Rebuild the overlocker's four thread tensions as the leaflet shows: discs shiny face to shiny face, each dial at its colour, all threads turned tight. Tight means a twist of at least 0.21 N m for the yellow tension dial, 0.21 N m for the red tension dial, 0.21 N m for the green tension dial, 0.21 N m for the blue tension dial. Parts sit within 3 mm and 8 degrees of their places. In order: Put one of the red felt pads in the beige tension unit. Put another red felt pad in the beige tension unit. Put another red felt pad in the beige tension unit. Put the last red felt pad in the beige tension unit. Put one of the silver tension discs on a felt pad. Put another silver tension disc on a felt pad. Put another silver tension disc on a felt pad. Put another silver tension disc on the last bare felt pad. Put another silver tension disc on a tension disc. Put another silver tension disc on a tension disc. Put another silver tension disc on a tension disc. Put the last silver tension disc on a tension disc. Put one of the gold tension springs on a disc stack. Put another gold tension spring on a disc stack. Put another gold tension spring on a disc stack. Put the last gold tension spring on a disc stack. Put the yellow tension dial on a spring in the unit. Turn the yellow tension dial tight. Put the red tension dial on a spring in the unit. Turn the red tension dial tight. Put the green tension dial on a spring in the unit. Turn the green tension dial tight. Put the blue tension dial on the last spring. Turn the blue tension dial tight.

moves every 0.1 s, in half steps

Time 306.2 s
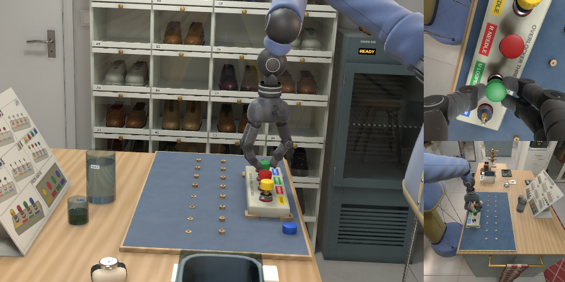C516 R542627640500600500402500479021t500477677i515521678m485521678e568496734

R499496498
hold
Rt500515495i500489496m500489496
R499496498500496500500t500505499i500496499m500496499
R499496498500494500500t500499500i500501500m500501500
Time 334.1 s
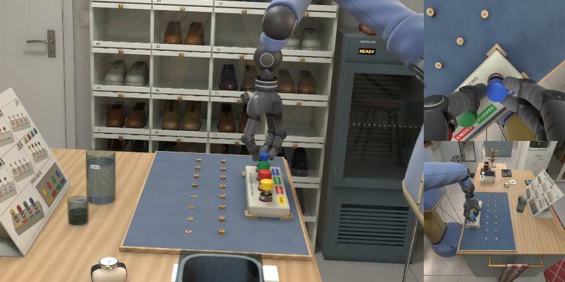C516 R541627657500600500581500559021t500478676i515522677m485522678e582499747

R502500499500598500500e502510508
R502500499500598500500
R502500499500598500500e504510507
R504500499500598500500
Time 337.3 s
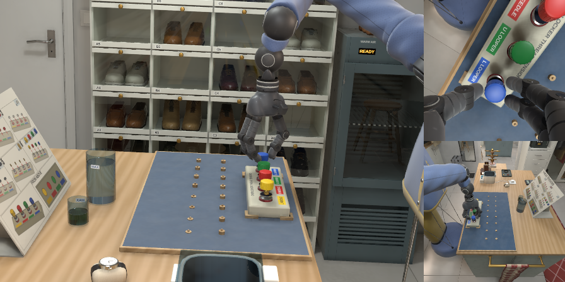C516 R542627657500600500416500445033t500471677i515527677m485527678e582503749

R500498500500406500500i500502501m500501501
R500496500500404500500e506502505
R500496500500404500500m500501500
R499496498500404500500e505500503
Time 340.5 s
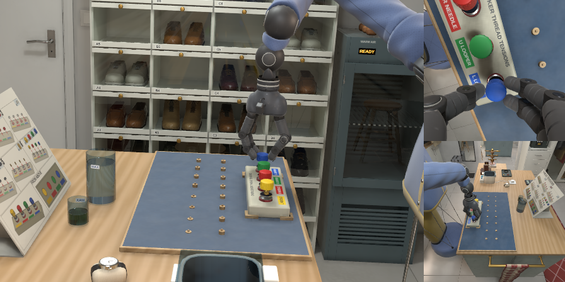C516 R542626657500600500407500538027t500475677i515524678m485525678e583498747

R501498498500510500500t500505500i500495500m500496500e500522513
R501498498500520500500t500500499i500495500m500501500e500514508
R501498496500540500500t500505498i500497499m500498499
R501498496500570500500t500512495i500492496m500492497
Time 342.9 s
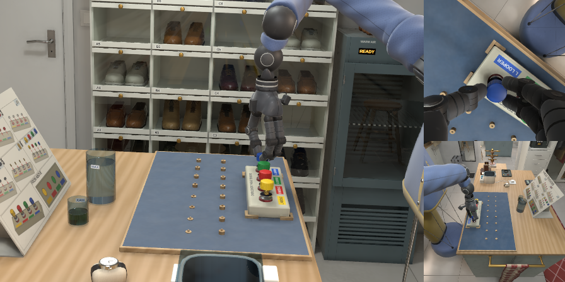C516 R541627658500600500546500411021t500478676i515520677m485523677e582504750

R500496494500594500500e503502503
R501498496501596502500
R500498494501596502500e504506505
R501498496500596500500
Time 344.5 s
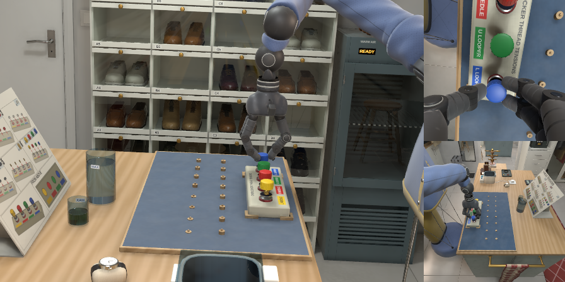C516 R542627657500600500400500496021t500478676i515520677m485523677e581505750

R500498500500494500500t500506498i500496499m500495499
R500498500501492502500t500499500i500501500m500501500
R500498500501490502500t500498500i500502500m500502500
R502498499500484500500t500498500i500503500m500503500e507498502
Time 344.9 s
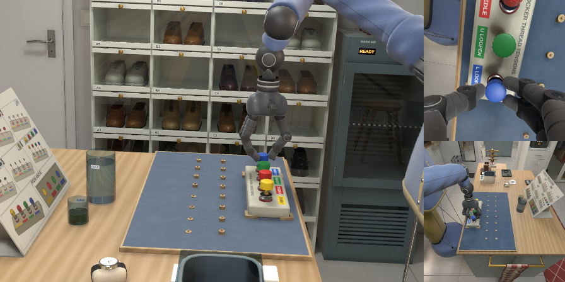C516 R542627657500600500400500490026t500475676i515522677m485524677e581505751

R502498499500472500500t500497500i500504500m500504500
R500496500500444500500
R500496500500418500500m500501500e503502503
R502498499500406500500t500498500i500502500m500501500
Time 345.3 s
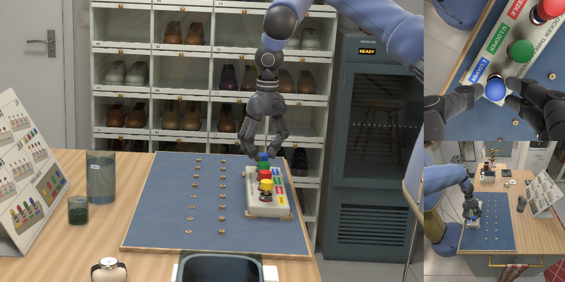C516 R542627657500600500416500446031t500473676i515525677m485527678e582505750

R501498498500404500500t500498500i500503500e502502501
R499498498500404500500
R499496498500404500500e505500503
R499496498500404500500t500499500
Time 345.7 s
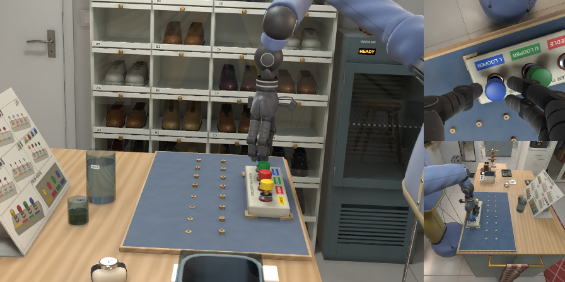C516 R541627658500600500473500404035t500471676i515528677m485528678e582504750

R499496498500404500500e503500503
R501498498500404500500
R501498498500404500500e502500501
R499498496500404500500
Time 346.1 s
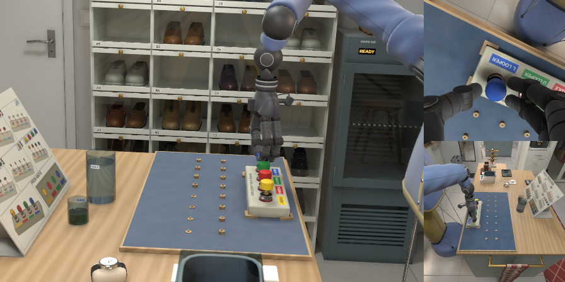C516 R541627657500600500543500410035t500470676i515528677m485528678e582503750

R499496496500404500500e502498501
R501498496500404500500
R501496496500404500500e502500501
R501498498500406500500
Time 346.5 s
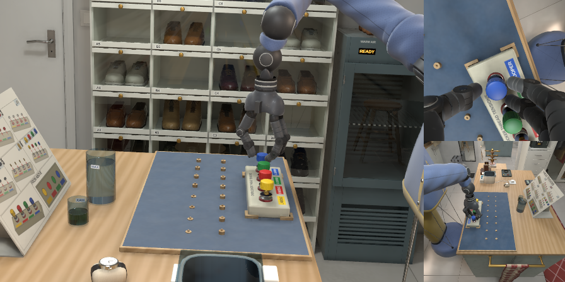C516 R540626657500600500592500461035t500470676i515528677m485528678e582502749

R503496497500404500500e505500503
R503498495500404500500
R503496495500404500500e502498501
R503496495500404500500
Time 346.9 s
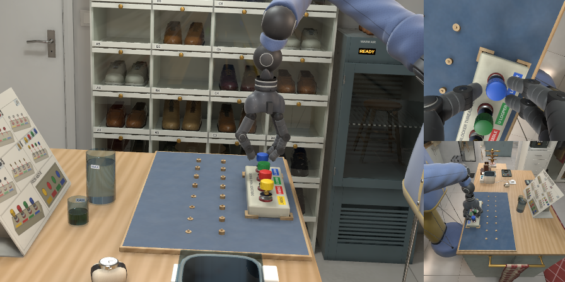C516 R541626657500600500595500532035t500470676i515528677m485528678e581501748

R503496495500404500500e504500505
R503498497500404500500e503502503
R503498497500404500500e505498503
R503498497500404500500
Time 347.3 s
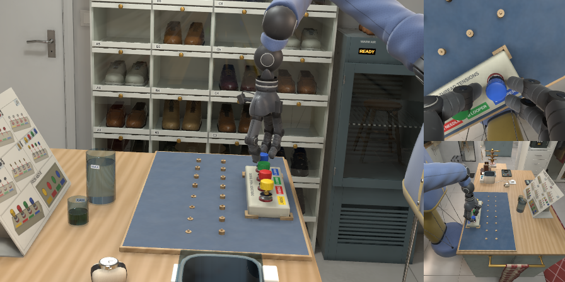C516 R541626656500600500550500587035t500470676i515528677m485528678e581500747

R503496497499404498500e503502503
R503496497499404498500
R503498497498404501500e507500504
R505498496498404501500
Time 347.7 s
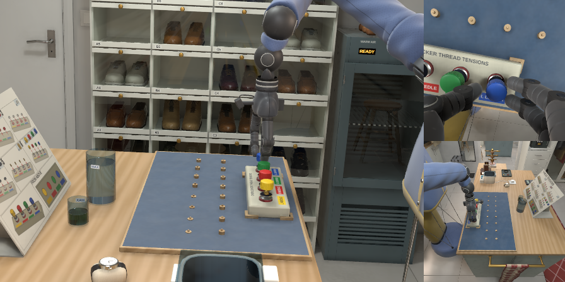C516 R541626656500600500480500598035t500470676i515528677m485528678e582499747

R506496498500406500500
R504498501500404500500e506502505
R502498499500404500500
R502496499500404500500e506500505
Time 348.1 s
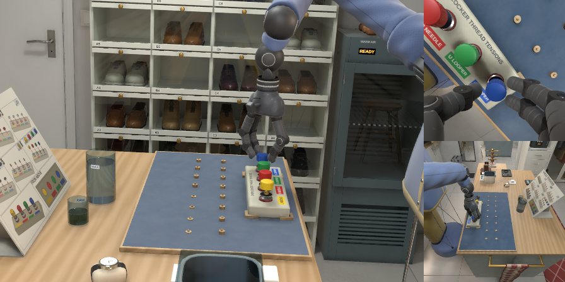C516 R542626656500600500420500560035t500470676i515528677m485528678e582499747

R504496499500424500500t500504500i500496500m500496500
R504498499500460500500
R501498498500488500500t500504500
R501496498500500500500t500504500i500496500m500496500
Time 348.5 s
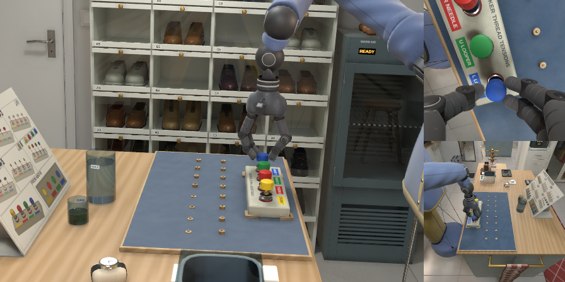C516 R542626657500600500407500537028t500474676i515525677m485525678e582499747

R501496498500510500500t500504500m500496500
R501498498500520500500t500504500i500496500m500501500
R501498498500542500500t500499500e502504501
R501498496502570499500t500504499i500499500m500497499
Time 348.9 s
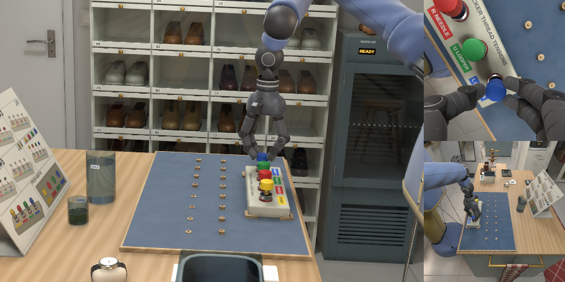C516 R542626656500600500418500558026t500475677i515522678m485525678e583499747

R501498496502590499500t500511496i500494498m500490498e499506502
R501498498501596502500t500518493i500489496m500485496
R501498498501596502500t500519492i500487495m500484495e502508508
R501498498500596500500i500487496m500484495
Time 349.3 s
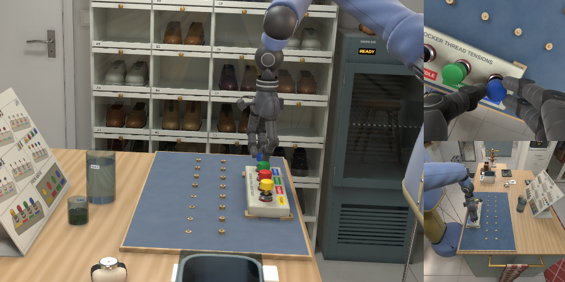C516 R541626656500600500476500597022t500478676i515521677m485523678e582499747

R501496498500598500500t500518493e504506505
R501496498500598500500i500487496
R501498498500596500500
R501498498500596500500e502508506
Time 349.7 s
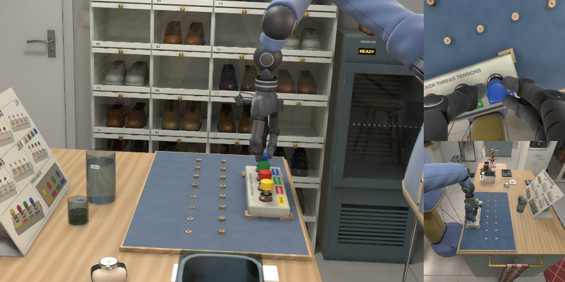C516 R541627656500600500547500588021t500478676i515521677m485523678e582501748

R501496498502598501500
R501496498502598501500
R501498498500596500500e505512509
R503498497498596501500
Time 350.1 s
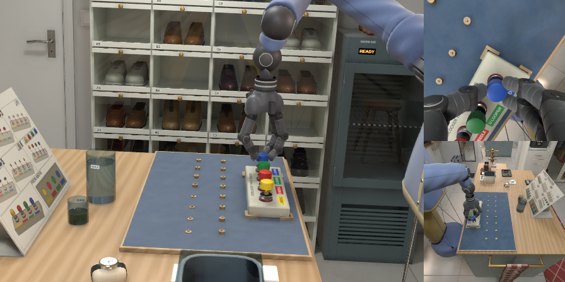C516 R541627657500600500594500535021t500478676i515521677m485523678e581501748

R503496497501596502500e505510509
R503498497501598502500e504506505
R503498497500598500500
R503496497500596500500e505510509
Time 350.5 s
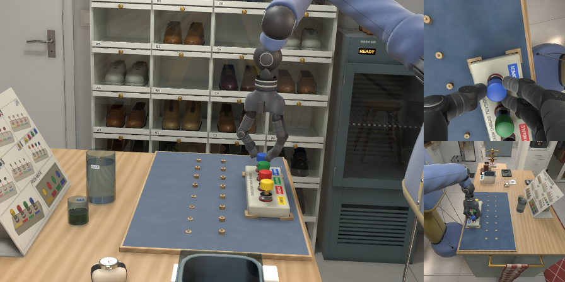C516 R541627658500600500593500463021t500478676i515521677m485523678e582502749

R501498498500596500500
R503498495501596502500e504508505
R503498495501596502500
R501498496500598500500e504506505
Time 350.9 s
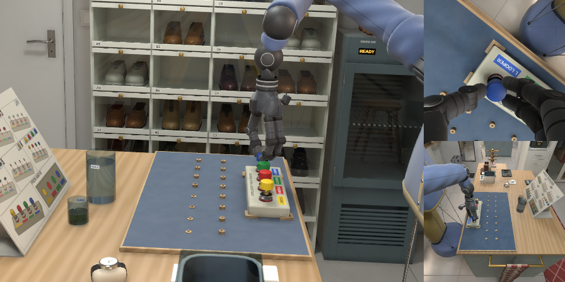C516 R541627658500600500545500411021t500478676i515520677m485522678e582503750

R501498496500598500500
R501498496501596502500
R501498496501596502500e504508507
R501498496500598500500
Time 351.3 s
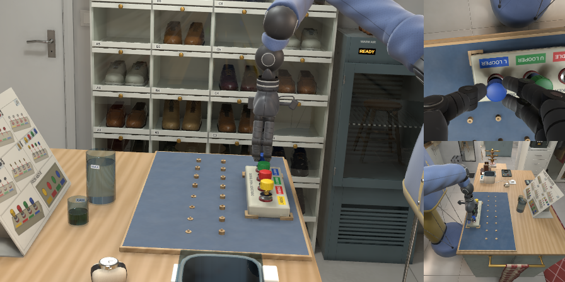C516 R542627658500600500474500403021t500478676i515520677m485522678e582504750

R501498496500598500500e504506505
R501498496500596500500
R501498496502596501500
R501498496502598499500e499506502
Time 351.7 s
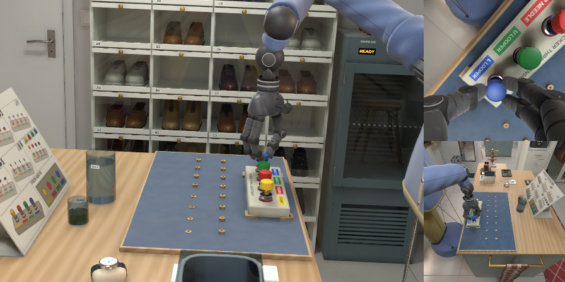C516 R542627657500600500416500445021t500478676i515520677m485522678e582505750

R501498496500598500500
R501498496501590502500e504506505
R501498498501556502500
R499498498500520500500
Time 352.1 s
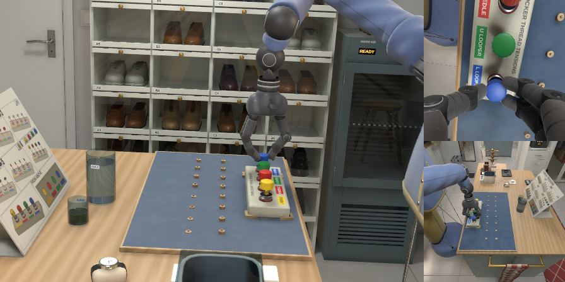C516 R542627657500600500400500494021t500478676i515520677m485522678e582505750

hold
hold
R501498498500496500500t500509497i500494498m500492498
R501498498500494500500t500499500i500499500m500499500
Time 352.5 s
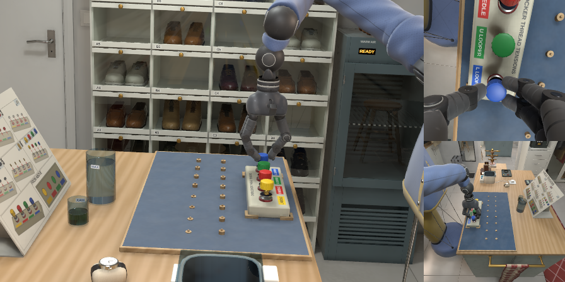C516 R542627657500600500400500493022t500477676i515520677m485523678e582505750

R500498500502494499500t500498500i500501500m500501500
R502498499502492499500t500498500i500503500m500503500
R502498499500486500500t500497500i500504500m500504500
R502498499500474500500t500496500i500506500m500505500
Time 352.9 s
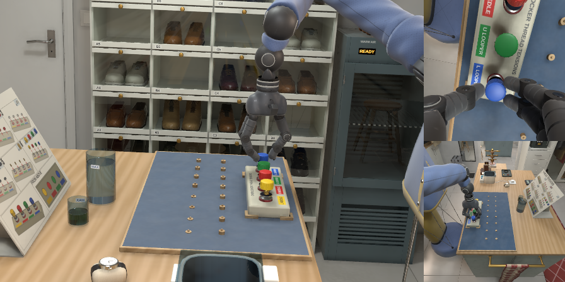C516 R542627657500600500401500485029t500473676i515524678m485526678e582505750

R502498499500444500500t500496500i500507500e504500505
R501496498500418500500i500504500
R501496498500406500500e506500505
R500498500500404500500
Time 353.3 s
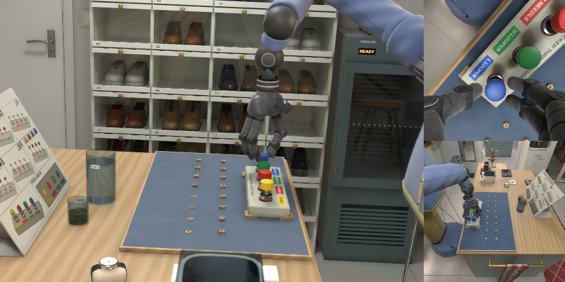C516 R542627657500600500428500431036t500470677i515529678m485529678e582504750

R500498500500404500500e506502505
R499498498500404500500
R499496498500404500500e503500503
R499496498500404500500
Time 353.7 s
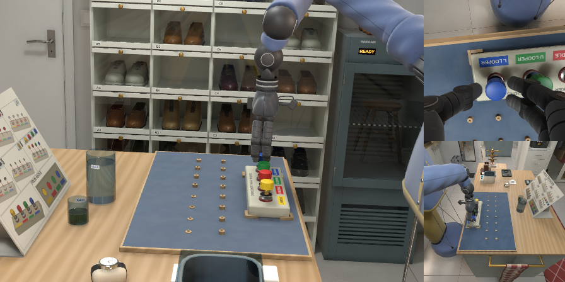C516 R541626658500600500492500400036t500470677i515529678m485529678e582504750

R501498496500406500500e502500501
R501498496500406500500
R499496496500404500500e505500503
R499496498500404500500
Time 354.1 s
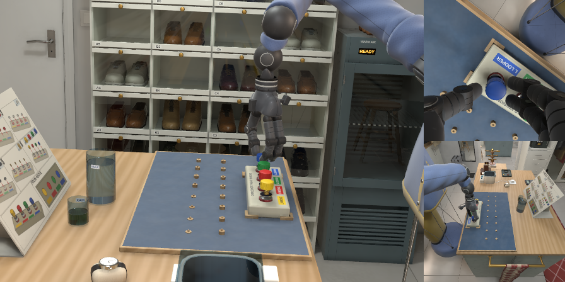C516 R541627657500600500559500419036t500470676i515529678m485529678e582503749

R501498498500404500500e502500501
R501498496500404500500
R501496496500404500500e502498499
R503498495500404500500
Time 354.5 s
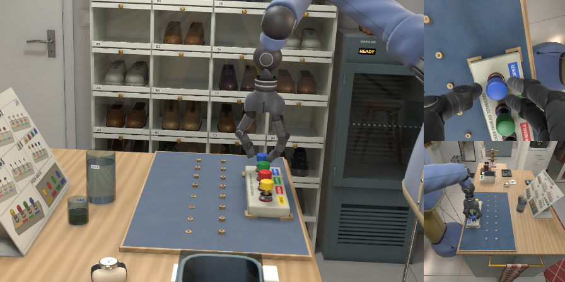C516 R540626657500600500598500479036t500470676i515529678m485529678e582502749

R503498495500404500500e502500501
R503498497500406500500
R501496498500404500500e503500503
R503496495500404500500
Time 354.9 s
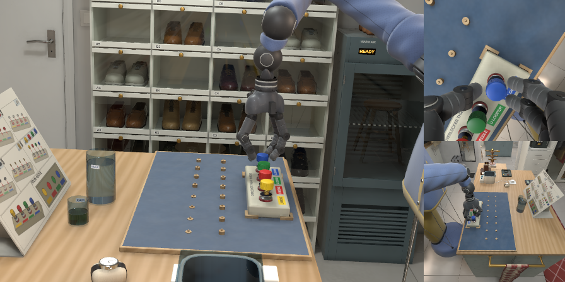C516 R541626657500600500587500549036t500470676i515529678m485529678e582501748

R503496495500404500500e502500501
R503498497500404500500
R503496497500406500500e505500503
R505496496500406500500
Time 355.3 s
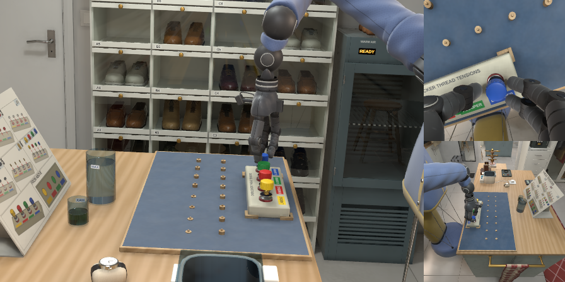C516 R541626656500600500534500594036t500470676i515529678m485529678e581500748

R505496496499404498500e505500503
R503498497499404498500
R503498497500404500500e504502505
R504498499500404500500e506498505
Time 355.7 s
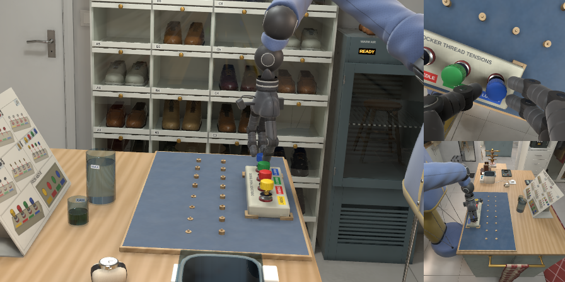C516 R541626656500600500463500593036t500470676i515529678m485529678e582499747

R504498499500404500500
R504498499500404500500e506502507
R504496501500406500500
R502496499500424500500t500505500i500496500m500495500e506502507
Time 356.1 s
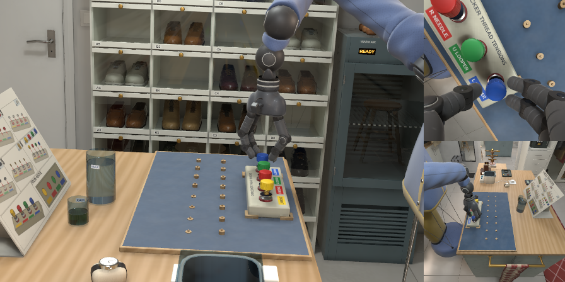C516 R542626657500600500412500547036t500470677i515528678m485529678e582499747

R502498499500458500500
Rm500495500
R501496498500502500500t500505500i500496500m500495500
R501496498500510500500t500505500i500496500m500495500
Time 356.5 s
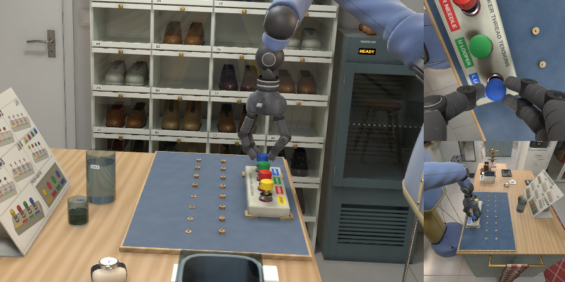C516 R542626657500600500408500538026t500475677i515524678m485524678e583498747

R501498498500520500500t500499500m500499500
R501498496500540500500t500501499i500501500m500498499e501504504
R501498496500568500500t500508497i500496499m500493498
R501498496500588500500t500517494i500491497m500488496e501506504
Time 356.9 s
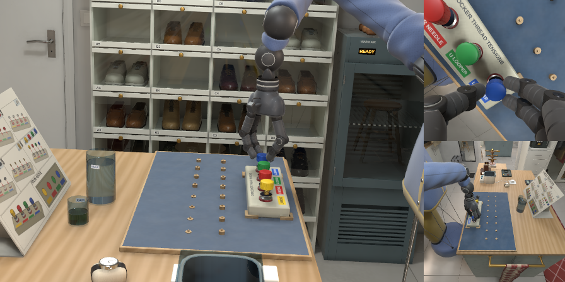C516 R542626656500600500429500570024t500476676i515522678m485523678e582499747

R501498496500594500500t500521492i500486495m500483494
R501496498502594499500
R501496498502594501500m500482494e502508506
R501496498501594502500t500518493
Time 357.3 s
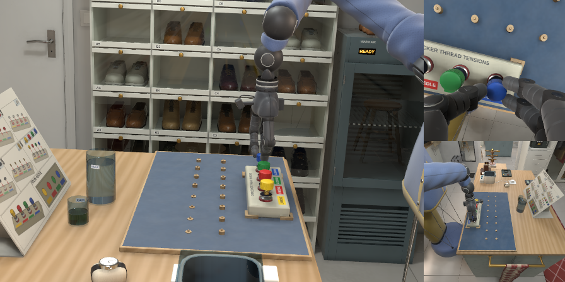C516 R541626656500600500492500600021t500478676i515521677m485523678e581499747

R501496498500592500500e504506507
R501496498500594500500
R501496498500594500500e504506505
R501496498501594502500
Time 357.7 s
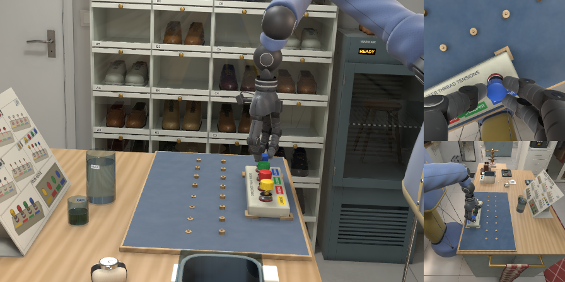C516 R541626657500600500558500581021t500478676i515521677m485523678e582500748

R501496498501596502500e504506505
R501496498500596500500
R501496498500596500500
R501496498500594500500e504508507
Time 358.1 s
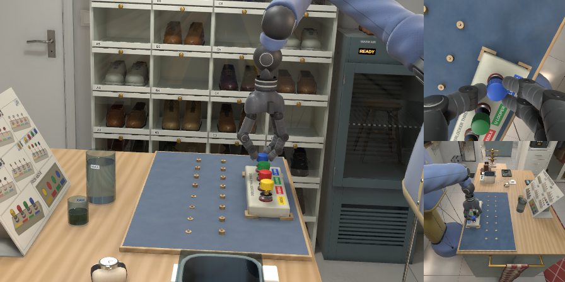C516 R541627657500600500597500522021t500478676i515521677m485523678e582502749

R503496497500594500500
R503496497502594499500
R503496497502594499500e502508508
R503496497501594502500
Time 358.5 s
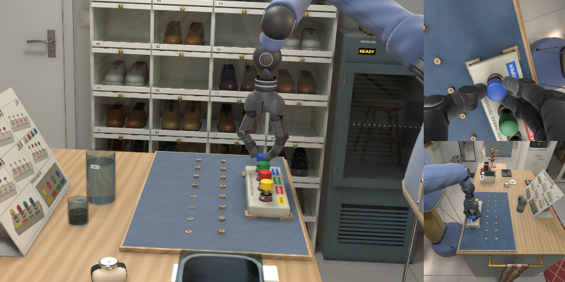C516 R541627657500600500589500454021t500478676i515521677m485522678e582502749

R503496497501594502500e507506508
R503496497500594500500
R503496495500594500500e504506505
R503496495500594500500
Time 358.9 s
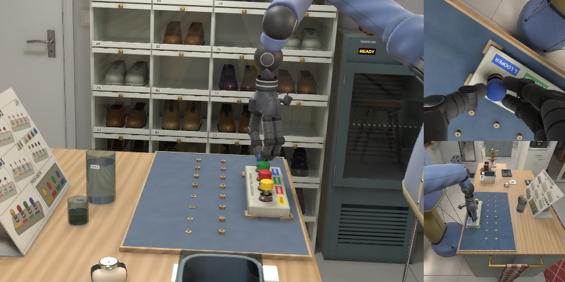C516 R541627658500600500538500407021t500478676i515521677m485522678e582503750

R503496495500594500500e504506505
R503496495500594500500
R503496495501594502500
R503496495501594502500e504506505
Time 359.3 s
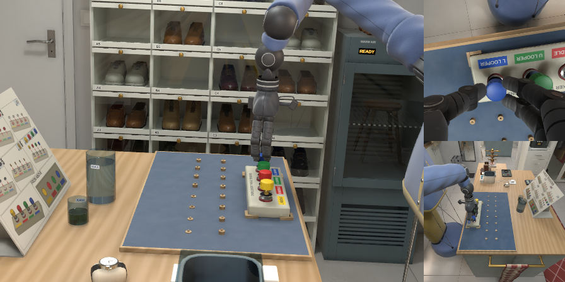C516 R542627658500600500469500405021t500478676i515520677m485522678e582504750

R501496496500594500500
R501496496500596500500e504506505
R501496496500584500500
R499496496500550500500
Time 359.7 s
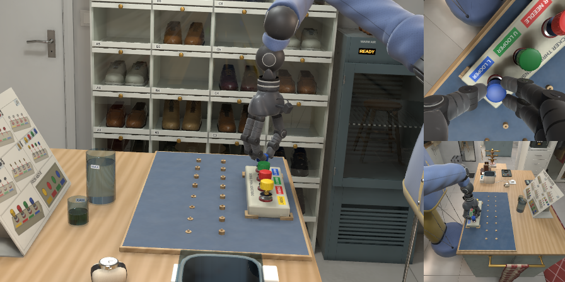C516 R542627657500600500420500440020t500478676i515518676m485523679e582504750

R498496501i500492497m500481493
hold
hold
R498496501501496502500t500512496i500495499m500488496
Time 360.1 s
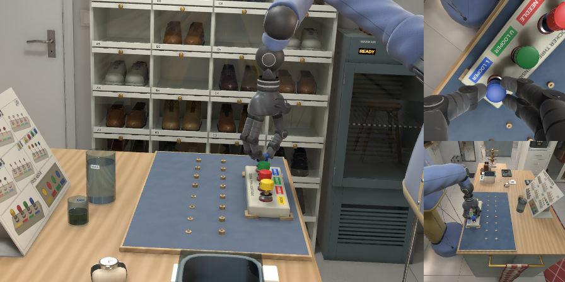C516 R542627657500600500418500442021t500478676i515518676m485523679e582505750

R498496501501492502500t500503499i500499499m500497499
R498496501500492500500t500499500i500501500m500501500
R498496501502494499500t500498500i500502500m500502500
Rt500497500i500503500m500503500
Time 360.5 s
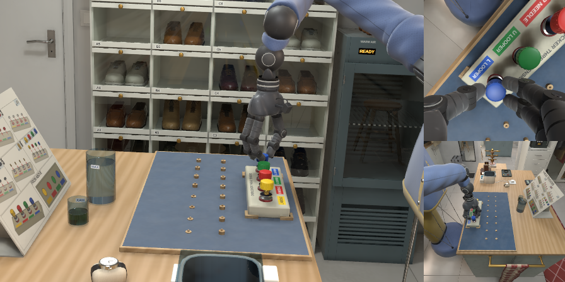C516 R542626657500600500422500438026t500475677i515521677m485525679e582505750

R500496500500498500500t500495500i500505500m500505500
Rt500495500i500507501
Ri500507501m500502500
Rt500499500i500504501m500500499
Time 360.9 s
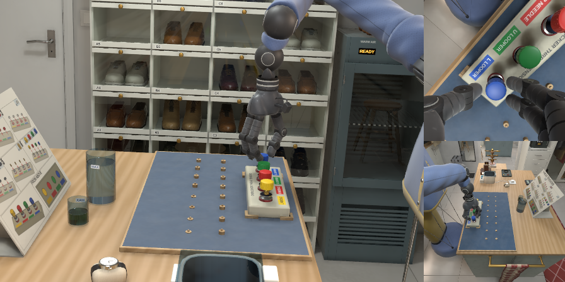C516 R542626657500600500422500438036t500470677i515528678m485529679e582505751

hold
hold
R503496495
hold
hold
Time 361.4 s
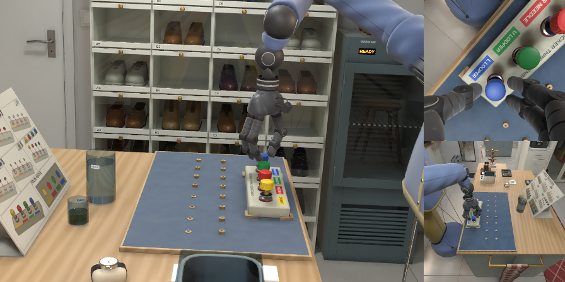C516 R542626657500600500422500437036t500470677i515529678m485528678e582504750

hold
R502484499t500492500i500508500m500508500
R502466499t500488500i500512500m500512500e520484504
R501440502
